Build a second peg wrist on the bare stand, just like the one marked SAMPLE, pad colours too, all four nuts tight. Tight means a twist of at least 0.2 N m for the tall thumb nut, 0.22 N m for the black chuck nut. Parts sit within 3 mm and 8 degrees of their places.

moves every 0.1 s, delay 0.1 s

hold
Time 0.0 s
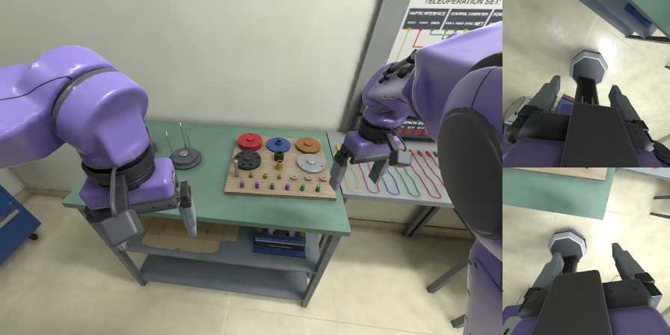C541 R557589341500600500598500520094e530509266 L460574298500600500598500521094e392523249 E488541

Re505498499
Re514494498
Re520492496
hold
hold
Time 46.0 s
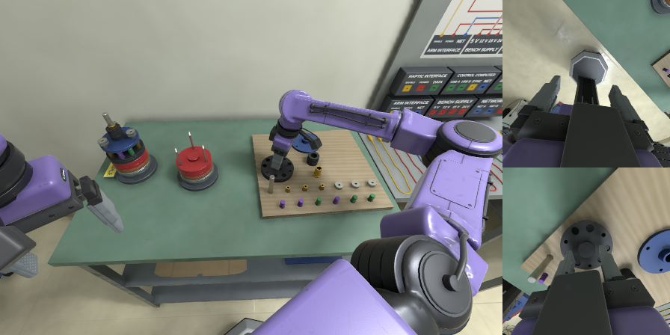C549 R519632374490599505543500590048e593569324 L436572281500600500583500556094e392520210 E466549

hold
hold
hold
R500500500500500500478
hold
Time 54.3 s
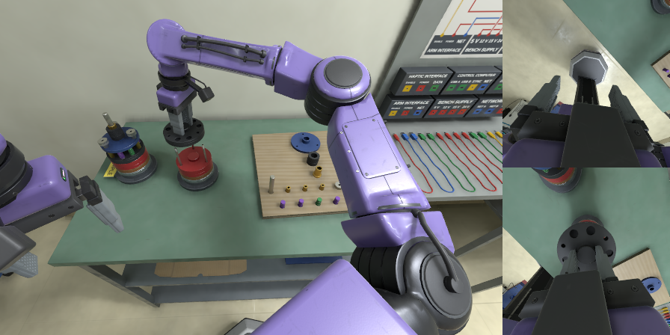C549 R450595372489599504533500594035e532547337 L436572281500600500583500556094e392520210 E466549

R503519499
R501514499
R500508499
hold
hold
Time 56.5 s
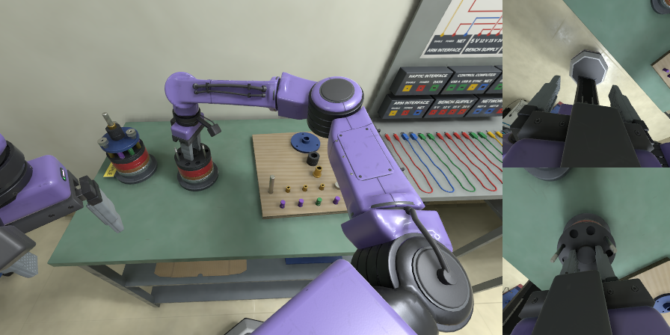C549 R450619371489599504533500594045e535557340 L436572281500600500583500556094e392520210 E466549

hold
R500494500
R500483500
R502469499
R506456498e506483496
R520457495e520482497
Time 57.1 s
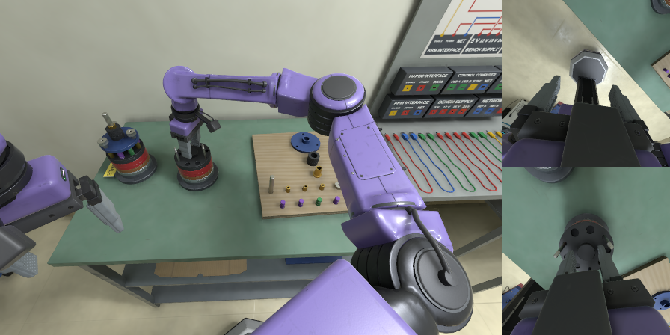C549 R451614371489599504533500594044e535554340 L436572281500600500583500556094e392520209 E466549

R539468490499500499500e539487498
R557484486499500498482e555492498
R566494483499500497500e562498495
R569499483499500496500e562503492
R568503482498500496500e562508488
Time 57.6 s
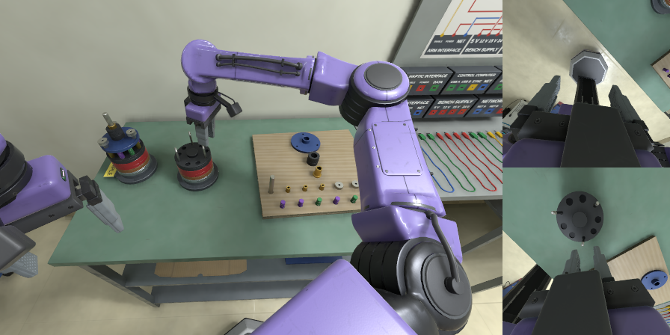C549 R467601367490599504533500594026e552549338 L436572281500600500583500556094e392521210 E466549

R567506482e559513485
R567511482498500497500e559518481
R566516482498500496500e556524478
R565521483498500496500
R561529484498500496500
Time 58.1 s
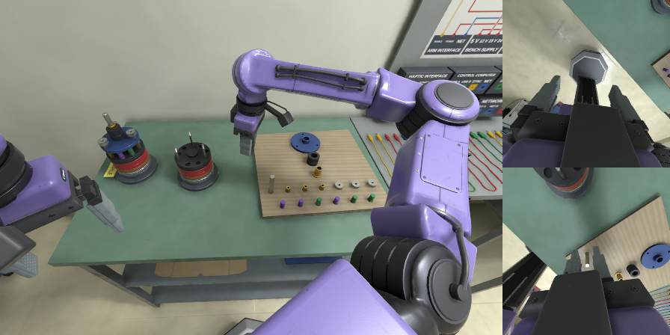C549 R494603360493600503534500594026e579556331 L436572281500600500583500556094e392521210 E466549

R557536485498500496500
R550544486
R542549488498500497500
R530547491499500497500
R519539494
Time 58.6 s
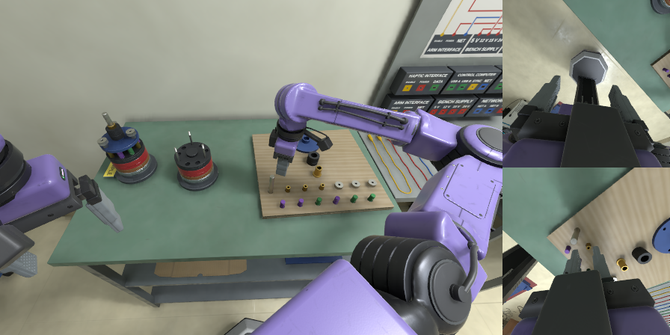C549 R519617354497600501534500594026e598570318 L436572281500600500583500556094e392520210 E466549

R510525497
R504513499
hold
hold
hold
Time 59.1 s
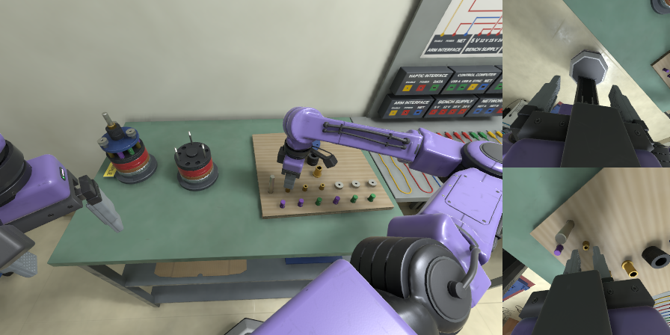C549 R525631352500600500534500594026e601574315 L436572281500600500583500556094e392520210 E466549

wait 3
R500510500
R500519500
R500526500
R500524500
R500515500500500500500
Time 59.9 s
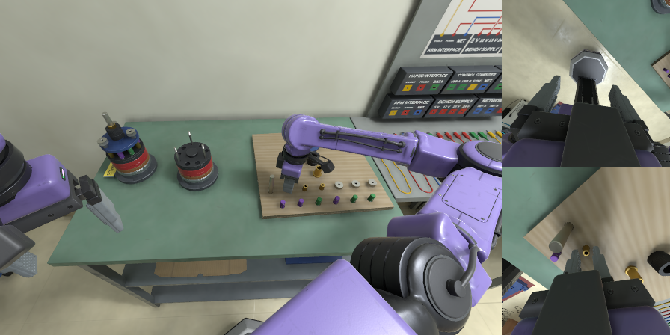C549 R525636352500600500534500594026e601574315 L436572281500600500583500556094e392520210 E466549

R500507499
hold
hold
R500500500500500500481
hold
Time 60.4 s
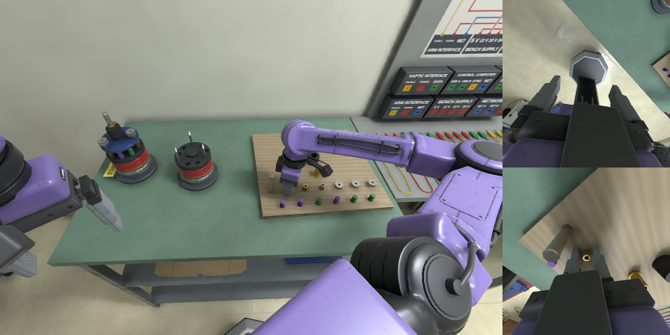C549 R525640352500600500533500594025e600574316 L436572281500600500583500556094e392520210 E466549

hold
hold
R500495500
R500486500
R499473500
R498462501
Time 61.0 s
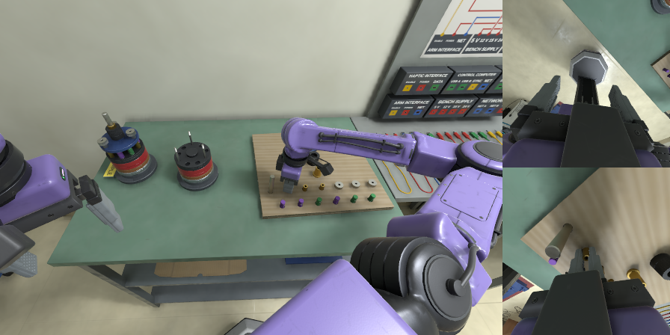C549 R525637352500600500533500594013e600574315 L436572281500600500583500556094e392520209 E466549

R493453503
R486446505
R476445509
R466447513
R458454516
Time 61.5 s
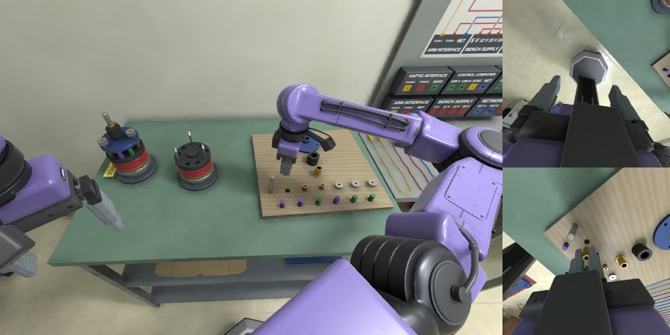C549 R521618354500600500534500594013e597569319 L436572281500600500583500556094e392520210 E466549

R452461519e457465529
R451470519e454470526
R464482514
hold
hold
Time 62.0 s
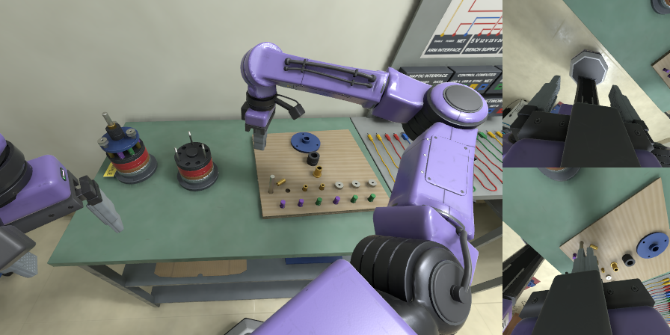C549 R502602361501600500534500594004e580555331 L436572281500600500583500556094e392520210 E466549

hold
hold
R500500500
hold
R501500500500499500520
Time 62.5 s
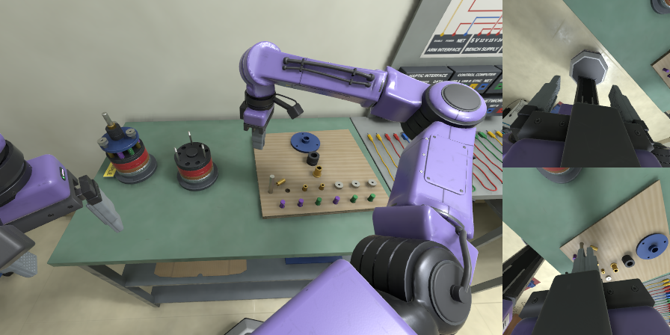C549 R501602362500600500533500594004e579555331 L436572281500600500583500556094e392520210 E466549

R506502500500497502500
R510505501500494504500
R513510501499490508500
R514514501499486510500
R515517501498483511500
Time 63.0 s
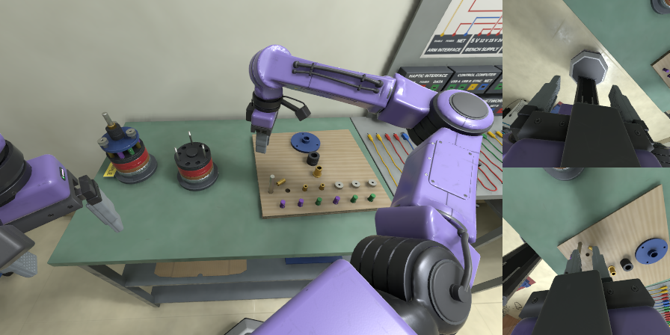C549 R505604362494600499525502597024e583557329 L436572281500600500583500556094e392520210 E466549

R514518500499482512500
R513518501499482512500
R513518500499482512500
R513518500499482512500
R514519500498482512500
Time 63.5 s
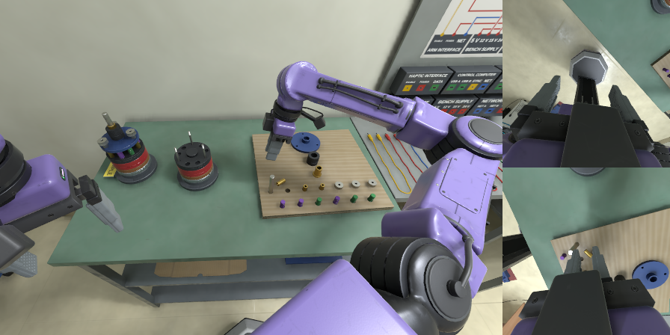C549 R510612362477597493497506600024e593566323 L436572281500600500583500556094e392520210 E466549

R514519500498482513500
R514519500498482512500
R513518499499482513500
R514518499499482512500
R514517499499483512500
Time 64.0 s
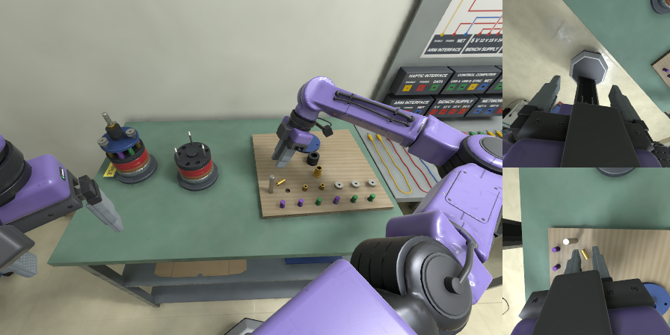C549 R516620362463591482469506595024e599572317 L436572281500600500583500556094e392520210 E466549

R514517499499483512500
R514516499499483511500
R514514499499485510500
R512511500499489507500
R509509500499494505500
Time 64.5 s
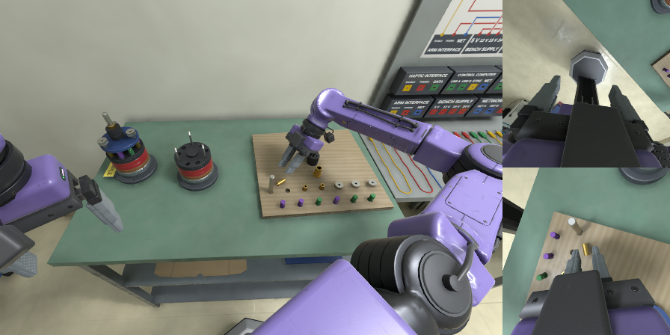C549 R523627362454583470446500584024e602574314 L436572281500600500583500556094e392520210 E466549

R505505500500497502500
hold
hold
hold
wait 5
R498507498
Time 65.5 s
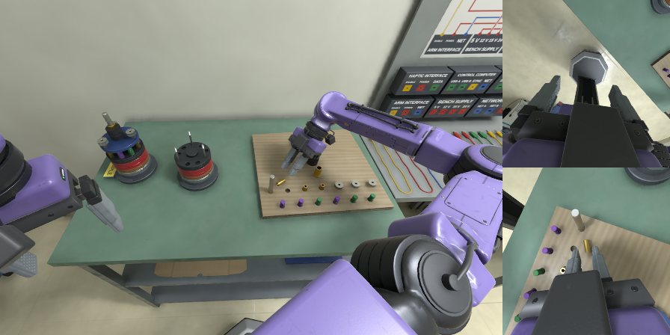C549 R524629362452582468442498582024e602574313 L436572281500600500583500556094e392520210 E466549

R495514496
R493521495
R492521495500499500500
R492519495
R493514495
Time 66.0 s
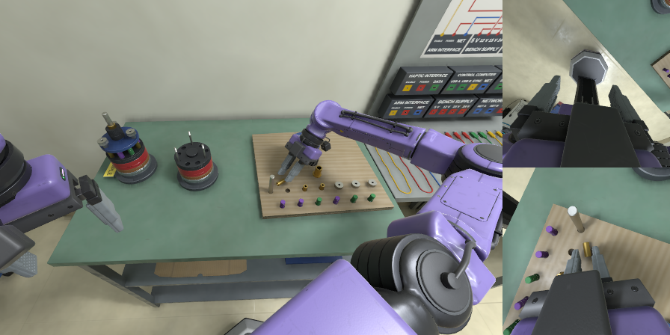C549 R522635360453582468442499581024e601574314 L436572281500600500583500556094e392520210 E466549

R495509496
hold
hold
hold
R500499500500500500483
hold
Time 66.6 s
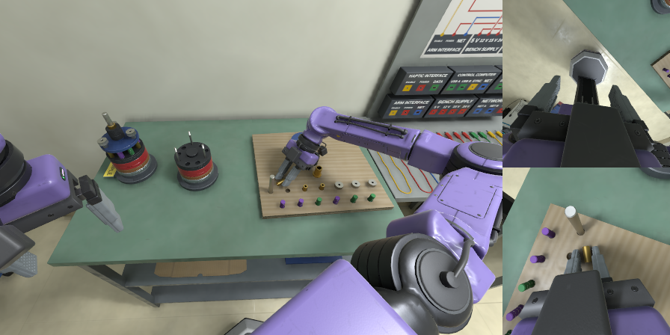C549 R520638359453582468442499581024e600574315 L436572281500600500583500556094e392520210 E466549

hold
R500500500
R500499500
R500491500
R500483500
R500478501501502497500
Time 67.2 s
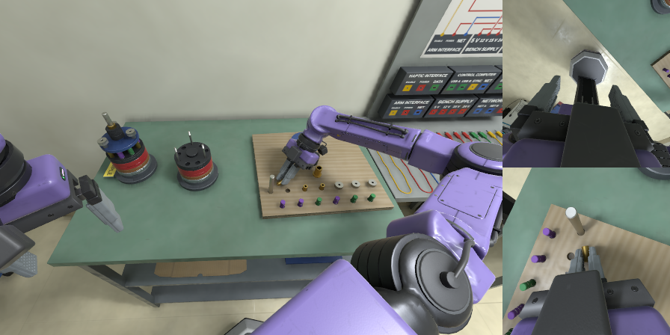C549 R520637359453582468442499581013e601574315 L436572281500600500583500556094e392520209 E466549

R500480501502503493500
R500487502503505487500
R500493502504506483500
R501499502505507480500
R501500502506507479500
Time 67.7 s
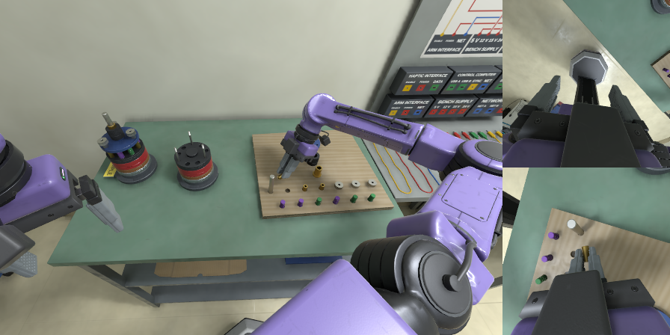C549 R521631360462588473446503584013e600573316 L436572281500600500583500556094e392520210 E466549

R501501503506507478500
R500501503506507478500
R500501503506507478500
R500501502506507478500
R501501502506508478500
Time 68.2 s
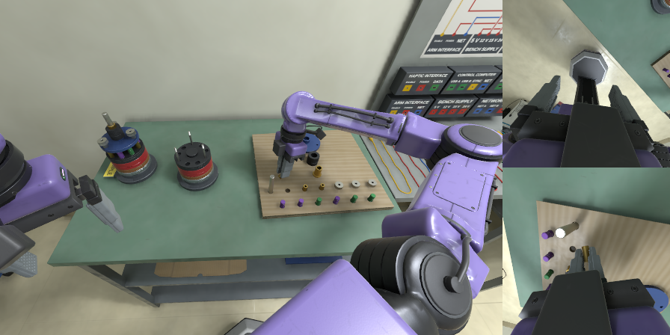C549 R521631361491598484458511590013e595569322 L436572281500600500583500556094e392520210 E466549

R502502502506508479500e477491518
R502502502506508479500
R502502502506507479500
R501501502506507478500
R501501502506507478500
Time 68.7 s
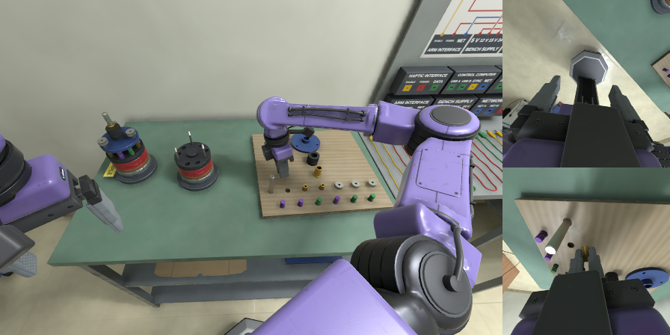C549 R522632362525597492475514596013e584565330 L436572281500600500583500556094e392520210 E466549

R502501501506507478500
R502501500506508479500
R502500501506507479500
R502500501506507479500e459487511
R502500500506507478500
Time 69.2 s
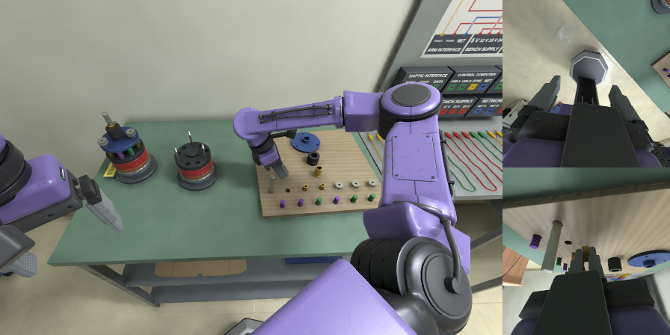C549 R523632362554584496490511599013e569558337 L436572281500600500583500556094e392520210 E466549

R502500500506508478500
R502500500506507479500e456491505
R501500500506507481500
R501501499505505485500
R500500500504504489500
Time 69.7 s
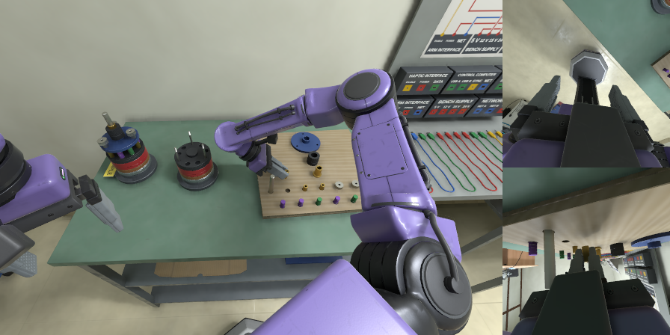C549 R524633362577563495504503600013e549553340 L436572281500600500583500556094e392520210 E466549

R500500500502502494500
hold
hold
hold
hold
hold
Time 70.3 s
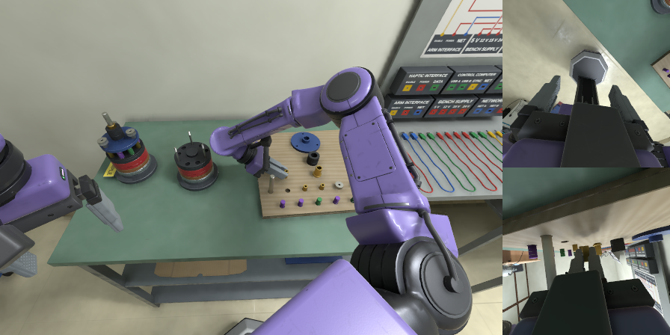C549 R523633363582557495506500600013e542553340 L436572281500600500583500556094e392520210 E466549

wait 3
R500506500501500499500
R500511500
R499514500
R499511500501500500500
hold
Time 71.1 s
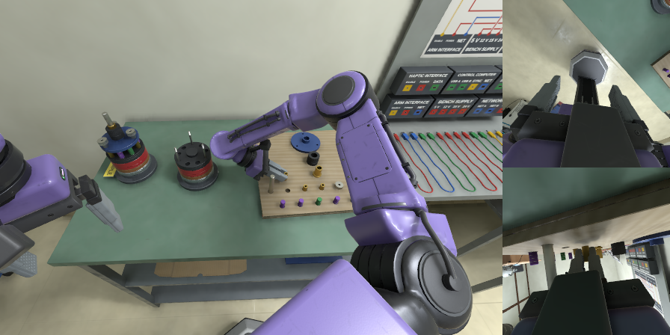C549 R523636362582557495507499600013e541554340 L436572281500600500583500556094e392520210 E466549

hold
R500501500
hold
hold
R500500500
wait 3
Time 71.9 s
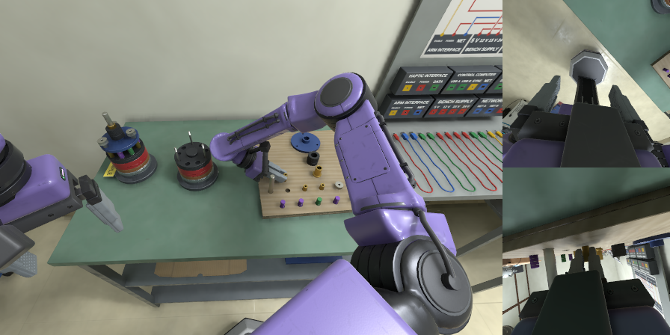C549 R523637362582557496506498600013e540555340 L436572281500600500583500556094e392520210 E466549

R500500500500500500513
hold
hold
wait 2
R495493500
R490485501
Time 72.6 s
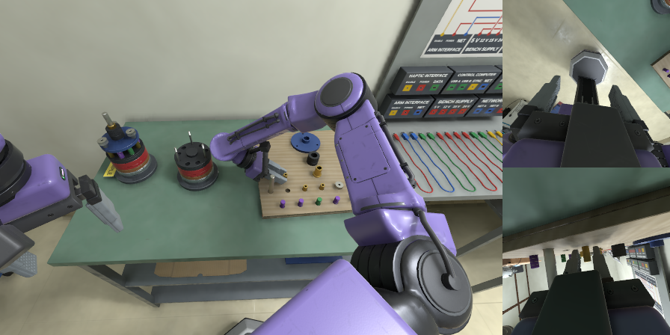C549 R523637362582557496507498600026e540555340 L436572281500600500583500556094e392520210 E466549

R483475501
R480470501500500501500
R486474500501500508500
R496483500501501518500e541492499
R507494500502502529500
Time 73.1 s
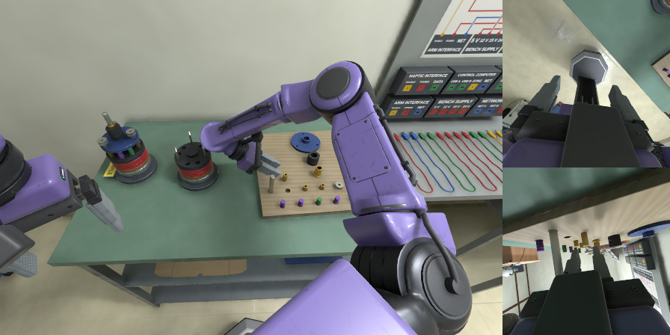C549 R517629363582557496506498600026e537549338 L436572281500600500583500556094e392520210 E466549

R512500500502502535500
R513504500503502538500
R511504499503502539500
R509503499503502538500
R509502499503502536500
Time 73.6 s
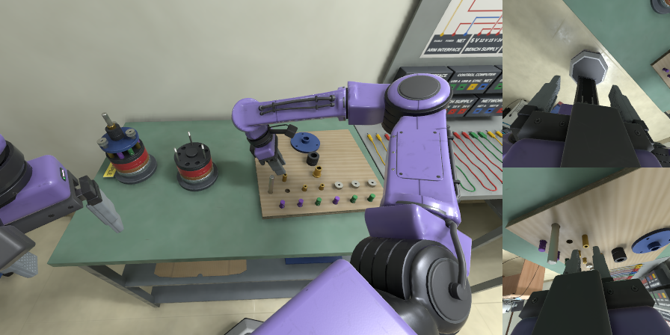C549 R520627363542591497510499600026e572555334 L436572281500600500583500556094e392520210 E466549

R509502500502502529500
R508501500501502522500
R505500500501501513500
hold
hold
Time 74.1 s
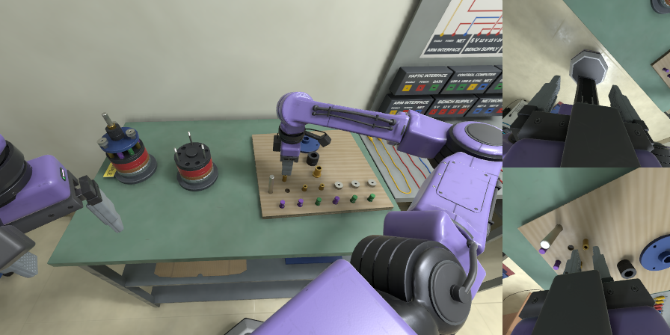C549 R524628362501600500513500599026e596569320 L436572281500600500583500556094e391520210 E466549

hold
hold
hold
hold
R500511499
R500521499
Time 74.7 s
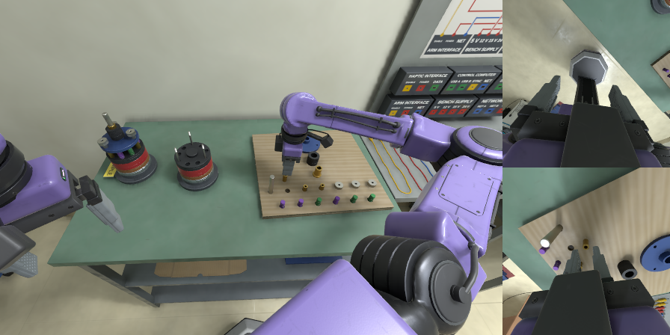C549 R524628362500600500513500599026e597569320 L436572281500600500583500556094e392520210 E466549

R500527499
R500524500
R500516500500500500500
hold
hold
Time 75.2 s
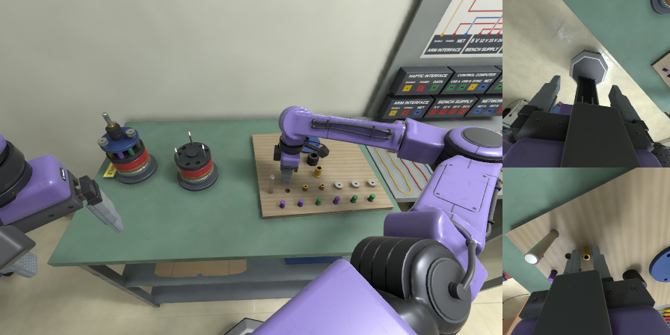C549 R524637362500600500513500599026e596570320 L436572281500600500583500556094e392520209 E466549

hold
R500500500500500500481
hold
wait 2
R499498500
R494492501
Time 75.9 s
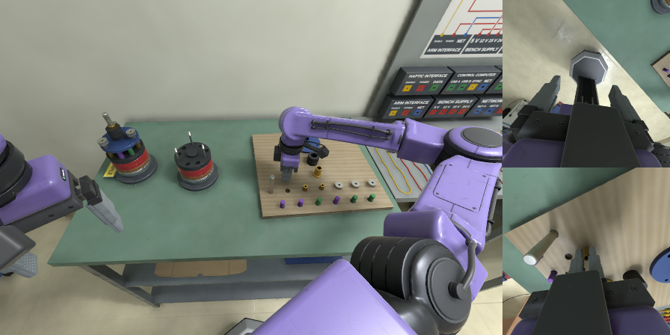C549 R524637362500600500512500599013e596570321 L436572281500600500583500556094e392520210 E466549

R487484503
R473475507
R460469511e469479524
R450465513e459473527
R446464513
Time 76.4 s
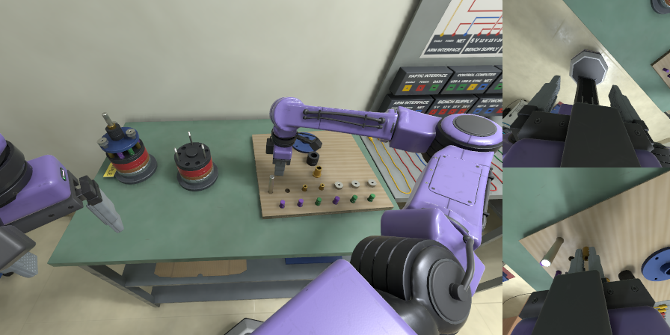C549 R516630364501600500513500599013e590565326 L436572281500600500583500556094e392520210 E466549

R445462514
R445462514
R445463515
R445465515e447479511
R443467515e443484509
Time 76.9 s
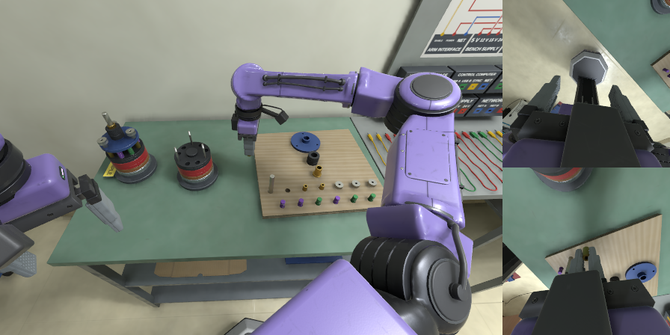C549 R493613371501600499513500599013e568551335 L436571281500600500583500556094e392520210 E466549

R443469515
R441471515
R441473516
R442479516
R445484516
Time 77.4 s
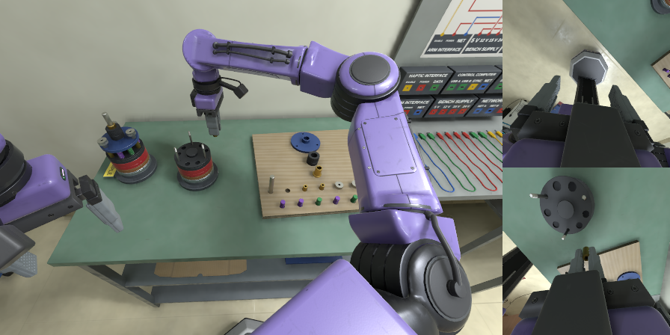C549 R467600377501600499512501599013e540545337 L436572281500600500583500556094e392520210 E466549

R455491513
R467495510
R482498506
hold
hold
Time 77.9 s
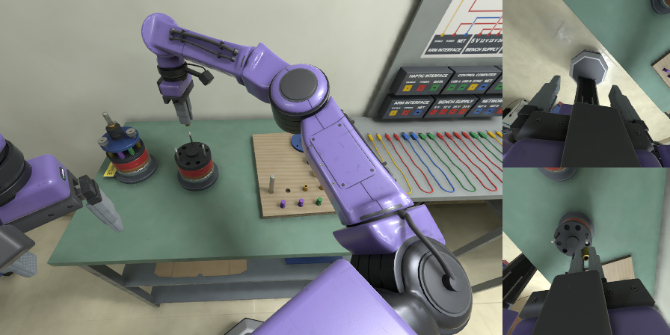C549 R449595382501600499512501599013e515548332 L436572281500600500583500556094e392520210 E466549

hold
hold
hold
hold
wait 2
R501509500
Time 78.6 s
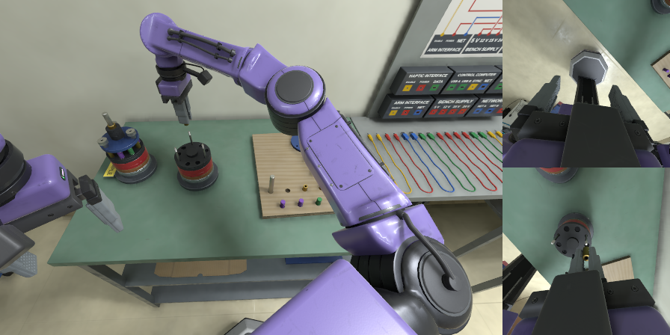C549 R448595383500600500513500599013e515549332 L436572281500600500583500556094e392520210 E466549

R502517499
R502521499
R501518500e506508505
R501514500
R500513500
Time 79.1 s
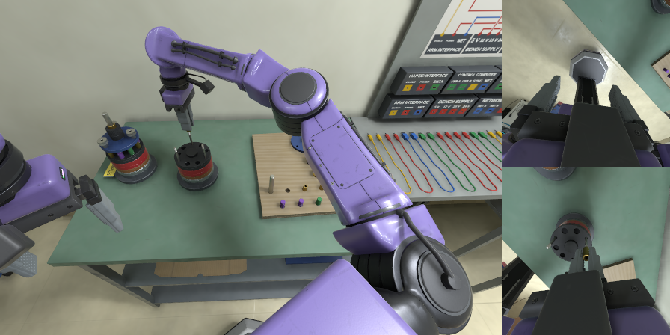C549 R449601382500600500513500599013e517550333 L436572281500600500583500556094e392520209 E466549

R500514500
R500515500
R500519500
R500524500
R500524500
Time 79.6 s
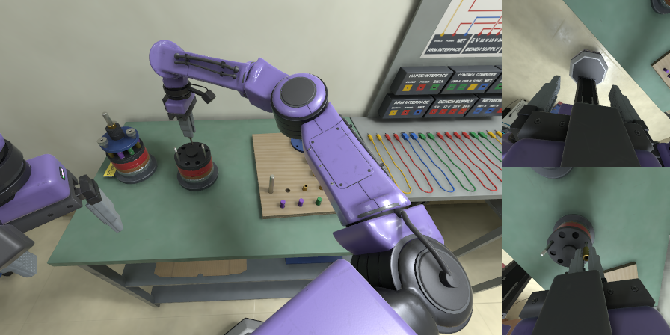C549 R449609382500600500513500599013e518553335 L436572281500600500583500556094e392520210 E466549

R500519500
hold
R501504500
hold
hold
hold
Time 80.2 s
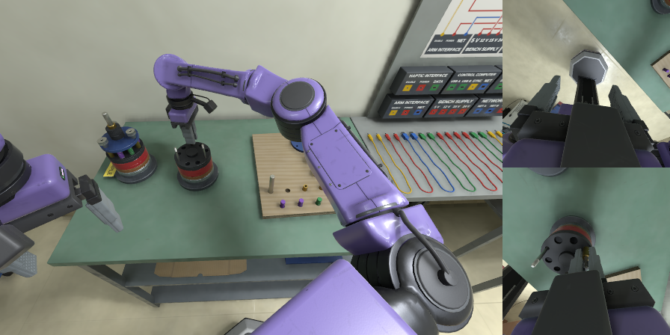C549 R449615383500600500513500599013e518555336 L436572281500600500583500556094e392520210 E466549

R500500499500500500510
R500500499500500500509
hold
R500500500
R500494500
R500484500
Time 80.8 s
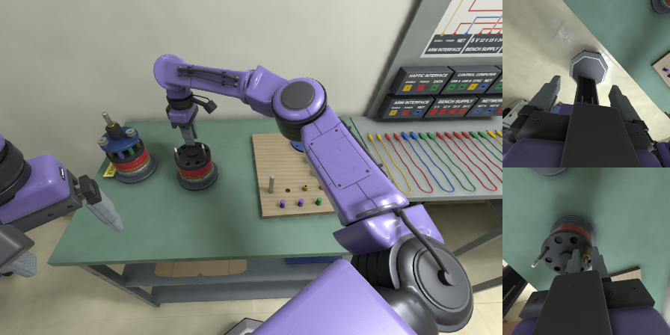C549 R449615382500600500513500599022e518555336 L436572281500600500583500556094e392520210 E466549

R505473499
R513466496e517484501
R529470491e537481506
R545482486e558481508
R558495482499500500504e571485507
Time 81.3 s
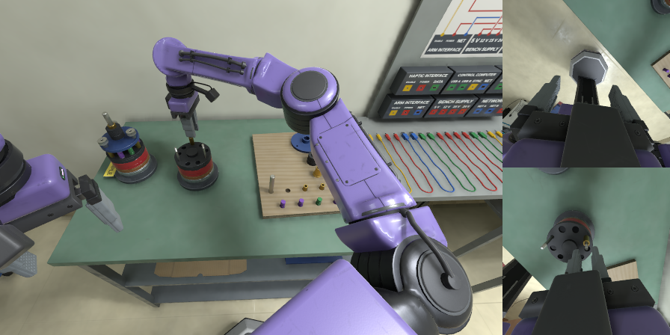C549 R453605381500600500512500599022e524550336 L436572281500600500583500556094e392520210 E466549

R563503480e575492503
R564507479e572499499
R563509479e570504494
R563511478499501499500e567509490
R563512479e564514487
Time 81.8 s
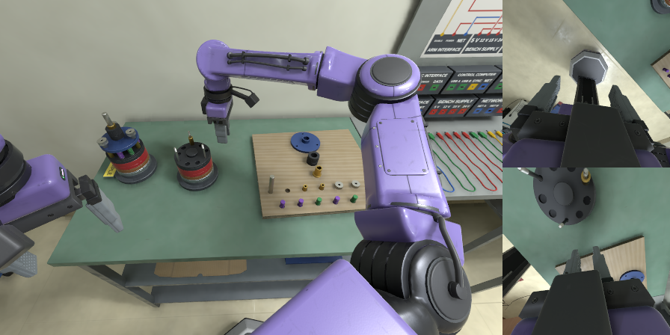C549 R479605373500600501512500599026e555546337 L436572281500600500583500556094e392520210 E466549

R563514479e563520483
R563515480
R562518479
R561520479
R560523480
